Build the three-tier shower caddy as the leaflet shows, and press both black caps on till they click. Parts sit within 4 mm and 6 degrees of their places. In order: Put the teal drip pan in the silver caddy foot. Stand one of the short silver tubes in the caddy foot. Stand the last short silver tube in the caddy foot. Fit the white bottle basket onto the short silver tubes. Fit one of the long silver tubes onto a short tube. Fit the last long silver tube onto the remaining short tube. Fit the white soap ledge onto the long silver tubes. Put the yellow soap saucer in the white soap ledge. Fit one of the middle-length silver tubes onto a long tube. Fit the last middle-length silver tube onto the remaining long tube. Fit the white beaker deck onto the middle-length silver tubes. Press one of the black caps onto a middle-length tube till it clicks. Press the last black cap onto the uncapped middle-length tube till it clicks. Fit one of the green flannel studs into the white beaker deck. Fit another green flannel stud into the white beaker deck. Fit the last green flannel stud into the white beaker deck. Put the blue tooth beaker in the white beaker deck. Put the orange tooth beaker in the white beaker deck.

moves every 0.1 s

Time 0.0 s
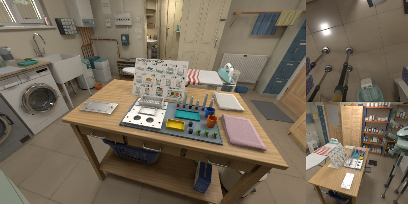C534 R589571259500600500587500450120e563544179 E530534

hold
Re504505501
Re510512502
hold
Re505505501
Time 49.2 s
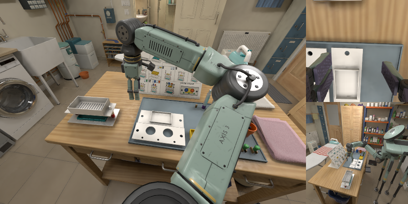C542 R486581363500600500511500599070e556543315 E508542

R554494506500501499489e528505478
R555494506e526504477
R555495505500501499490e524505478
R555495505e522505478
R555494505500501500490e519504479
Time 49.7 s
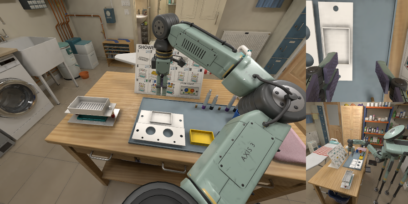C542 R516578366500600500513500599055e571546303 E508542

R555494506e516495476
R554495506e512488475
R555494505e510492479
R555495505500500499489e509500485
R554496505500501499500e508503489
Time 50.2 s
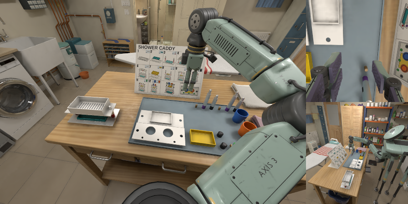C542 R545575369499600500513500599042e578544291 E508542

R554497505e506502492
R552498505e505502493
R547500505e503502496
R539502504e502502499
R530504503e502503499
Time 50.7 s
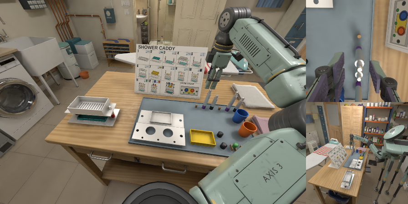C542 R570575372499600500514500599037e580546288 E508542

R518505502
R509505501
R504504501
R501503500
R500501500
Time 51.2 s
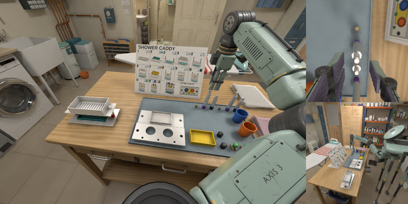C542 R574577372500600500514500599037e581547288 E508542

hold
hold
hold
R499504500500501500500
R499510500
R500519500
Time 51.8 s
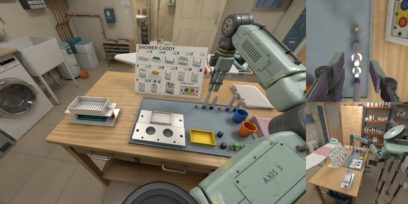C542 R574580372500600500515500599037e582548287 E508542

R500525500e506511496
R499529500e504502494
R499529500e504501492
R500527500e504506495
R500523500e504509498
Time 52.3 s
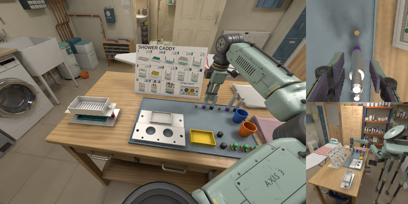C542 R574595372500600500515500599037e584551285 E508542

R500515500
R500509500500500500475
R500505500
R500502500
hold
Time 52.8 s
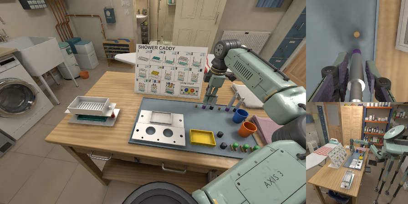C542 R574598372500600500515500599021e585554284 E508542

hold
R500500500
hold
hold
R500500500500500500490
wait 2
R500496500
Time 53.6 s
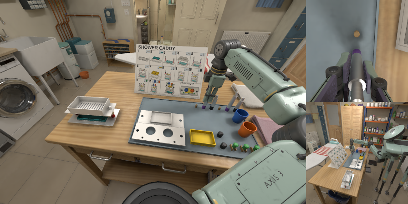C542 R574598372500600500515500599018e585554284 E508542

R500490500
R500481500
R498473500
R487467499e492481504
R474466498e491480504
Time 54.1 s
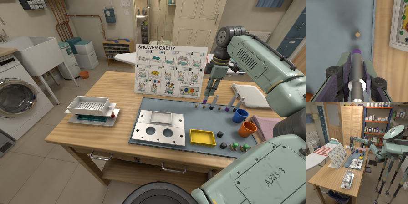C542 R570585372500600500515500599017e583549285 E508542

R461471498e490482506
R453480497e491486507
R449486497e490488509
R447489497500499501500e489490511
R447491496e489491512
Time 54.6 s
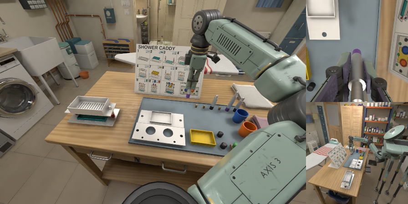C542 R544576370501600500514500599017e577541289 E508542

R447493496e488491514
R445494496e485491516
R446495497e483491518
R447495497500499500500e481491519
R446494496e479490519
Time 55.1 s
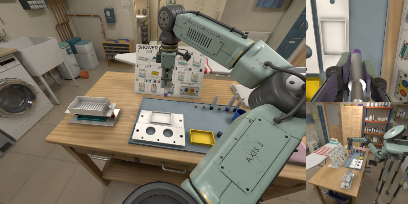C542 R514573368501600500513500599017e569536298 E508542

R445495496e477491520
R447495497e476499525
R446495497500499501500e474505529
R447495497e472501525
R446494496e468494522
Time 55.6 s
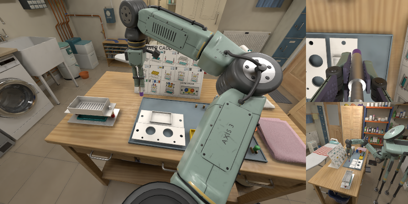C542 R485570366501600500513500599017e555534311 E508542

R447494496e466492519
R445495496e463500523
R446495497500499500500e461506524
R446495497e458502521
R447495496e457497515
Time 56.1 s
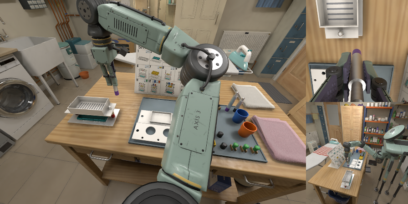C542 R456567364501600500512500599017e533533323 E508542

R447495496e456496511
R446495496500499501500e454496508
R446495497e453497506
R445495496e450498504
R445497496e449500501
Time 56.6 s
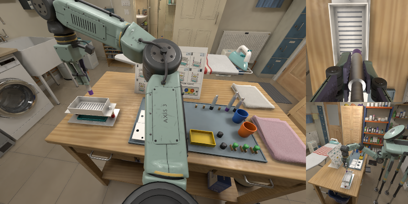C542 R426564362501600499511501599017e507532328 E508542

R446499497e448503498
R450502498e451505496
R454505497501499501500e455506495
R464509498e466507496
R475511499e478507497
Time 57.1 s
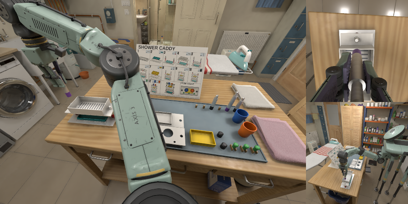C542 R402567360500600499510501599017e481534325 E508542

R486511501
R494508500
R499505500
R500502500
hold
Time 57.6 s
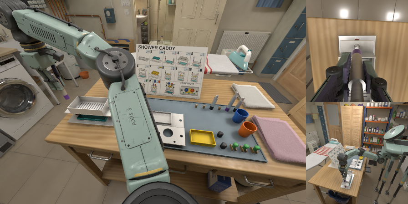C542 R399570360500600500510500599017e479536326 E508542

R500500500
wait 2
R500504500
R500508500
R500513500
R500515500
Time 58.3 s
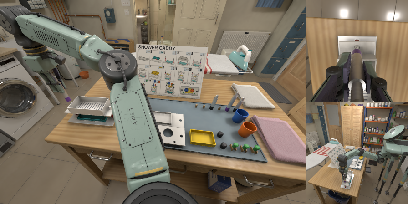C542 R400574360500600500510500599017e479538327 E508542

R500514500
R500510500
R500507500
R500507500
R500509500
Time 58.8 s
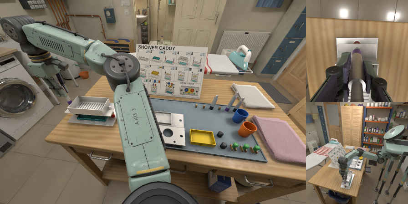C542 R399580360500600500510500599017e481541328 E508542

R500511500e503501502
R500510500
R500507500500500500512
R500505500
hold
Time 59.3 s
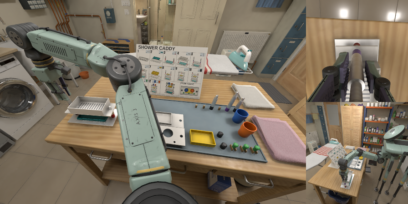C542 R399584360500600500510500599028e482542329 E508542

hold
R500500500
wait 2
R504499500
R510497499
R518495498
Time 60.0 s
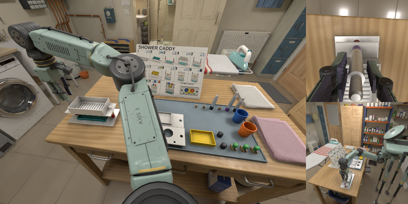C542 R402583360500600500510500599029e485542330 E508542

R525494498
R530494499e529492502
R533495499e533492500
R538496500e537494500
R542497502e541496499
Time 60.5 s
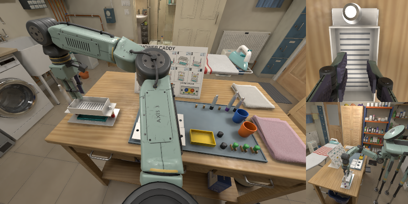C542 R420580359500600500510500599029e502538331 E508542

R548497502e545497497
R551497502e547499495
R555498503e549499492
R554498502499501499500e546500489
R554498502e544501487
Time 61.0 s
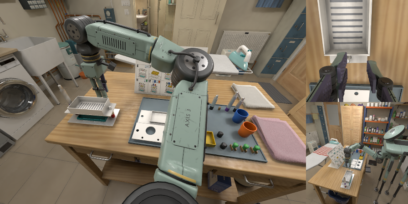C542 R449579361500600500511500599030e528537327 E508542

R554497503e544503485
R553497503e541503483
R555498502e541504481
R555498502e539505479
R554497503500501500500e536506479
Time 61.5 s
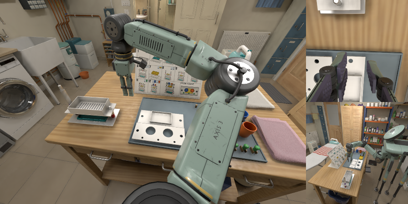C542 R478578362500600500511500599029e551539317 E508542

R553497503e533507478
R553498502e530505477
R554498502e528507477
R554497502e526507477
R554497503500501499500e524507477
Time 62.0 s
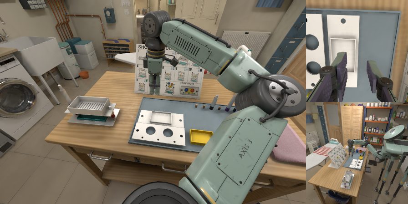C542 R508576363499600500512500599029e568543304 E508542

R553498502e521506478
R553498502e519506478
R554498502e516498475
R555497502e513491473
R555497502e511494477
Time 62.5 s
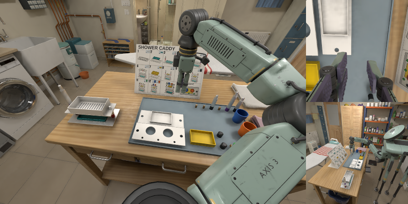C542 R537575364500600500513500599029e578544291 E508542

R554497503500501499500e510501482
R554498503e508504486
R553498502e507504488
R553498502500500500508e506504490
R555498502e504502493
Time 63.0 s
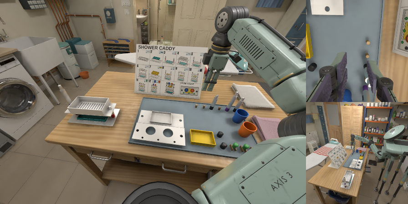C542 R566574366499600500513500599032e582545284 E508542

R553498502500501499500e502501496
R554498503e501501499
R553500503e500501502
R550502502e499502504
R546503502e497501506
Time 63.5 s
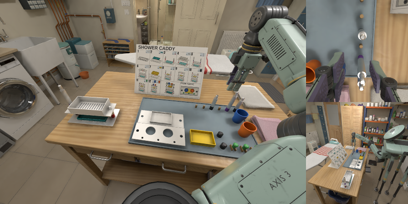C542 R595574367499600499514501599037e583546284 E508542

R536505503e497501507
R527506503e498502506
R516506502
R508506501
R503504501
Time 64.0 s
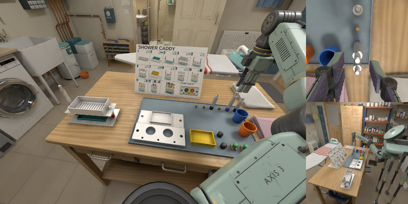C542 R605577367500600500514500599038e582548286 E508542

hold
hold
hold
R499504501
R499510501500501500500
R499518501
